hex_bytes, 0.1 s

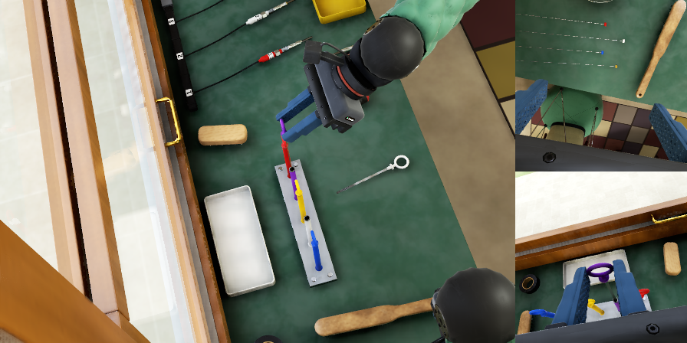R -86 1034 596, -77 61 -20, -24 1 97, 27. L 128 1008 225, 0 100 0, -24 0 97, 110. Camera 1311, -12 89 45, 99 13 0

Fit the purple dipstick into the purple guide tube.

7E4801814800800800FFF800800800800800800000
